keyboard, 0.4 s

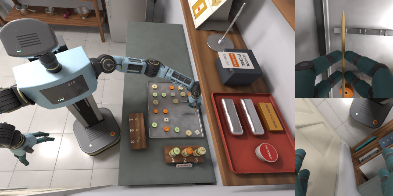R -440 754 134, 0 100 0, 58 0 81, 112, tips 19 -66 131, 19 66 131, -19 66 131, -19 -66 131. L 418 960 496, 24 97 1, -97 24 -3, 1, tips 18 7 131, 19 -10 131, -19 -10 131, -19 8 131. Base. Camera 1027, 7 87 48, 100 -8 0

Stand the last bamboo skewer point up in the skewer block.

L> a70 r19 s37 x1
